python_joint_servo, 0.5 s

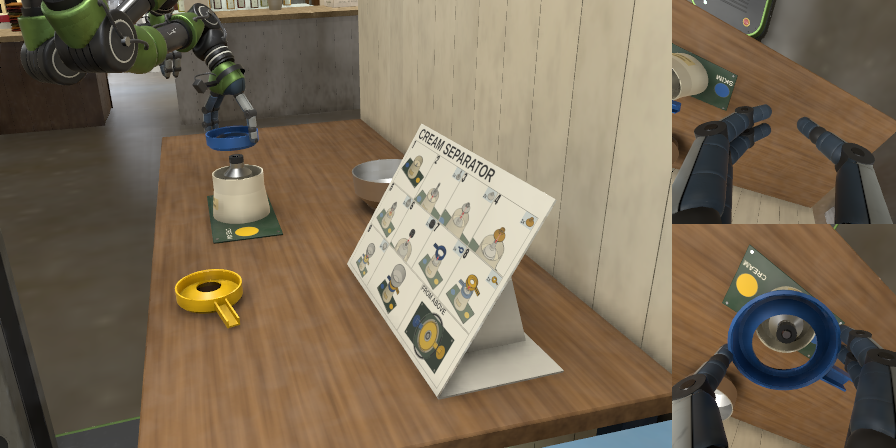R joints -55 26 69 -39 -106 -78, 431 169 201, 0 -1 -100, -59 80 0, 109, tips 0 -63 146, 12 63 147, -12 63 146. L joints 36 -4 125 -39 -103 -124, 326 481 302, 0 0 -100, -30 95 0, 28, tips 0 23 145, 12 -22 147, -12 -22 147. Torso joints 814. Base. Camera 245 -1206 545, 27 88 -39, 95 -31 -4
right.servo_j([-0.967, 0.450, 1.200, -0.687, -1.846, -1.368])
right.gripper.move(0.109)
right.move_thumb(0.000, -0.063, 0.146)
right.move_index(0.012, 0.063, 0.147)
right.move_middle(-0.012, 0.063, 0.146)
left.servo_j([0.621, -0.062, 2.183, -0.680, -1.797, -2.158])
left.gripper.move(0.028)
left.move_thumb(0.000, 0.023, 0.145)
left.move_index(0.012, -0.022, 0.147)
left.move_middle(-0.012, -0.022, 0.147)
torso.move(0.814)
base.move(0.000, 0.000, 0.000)

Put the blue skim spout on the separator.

right.servo_j([-0.974, 0.481, 1.027, -0.662, -1.734, -1.269])
right.gripper.move(0.094)
right.move_thumb(0.000, -0.048, 0.149)
right.move_index(0.012, 0.049, 0.149)
right.move_middle(-0.012, 0.048, 0.148)
left.gripper.move(0.027)
left.move_thumb(0.000, 0.023, 0.146)
left.move_middle(-0.012, -0.022, 0.146)
